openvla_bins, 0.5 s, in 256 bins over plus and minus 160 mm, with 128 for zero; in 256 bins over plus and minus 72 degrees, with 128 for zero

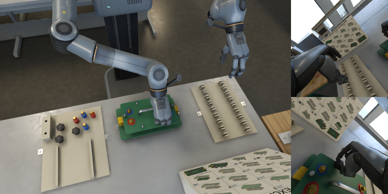R 75 98 771, -1 52 86, 17 84 -51, 5, tips -2 31 120, 25 61 124, 6 44 65, -13 41 58. L 336 -119 737, 3 66 75, -25 -73 64, 67, tips 16 -5 124, 27 -88 125, 6 -88 125, -13 -40 67. Base. Camera 803, 2 -52 -86

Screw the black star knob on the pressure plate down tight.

128 127 129 127 157 176 0 123 130 127 128 125 128 128 129 127 128 129 127 131 131 129 128 127 128 178 128 128 128 128 128 128 128 128 128 128 128 128 128 128 128
